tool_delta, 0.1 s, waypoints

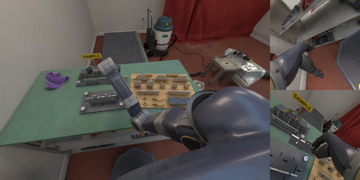R -147 479 476, -1 100 9, -9 -9 99, 0, tips 15 40 124, 24 53 125, 6 53 125, -10 43 56, -22 42 51. L -267 982 -150, 0 100 0, 47 0 -88, 96, tips 15 12 123, 21 -106 124, 4 -106 125, -13 -107 122, -28 -104 102. Base. Head -28 52. Camera 1504, 0 79 61, 100 0 0

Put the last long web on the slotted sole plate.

R564464503500500502500t503523489i497488495m499488494r500500500l500500500 L500500500 B500500500 E501500
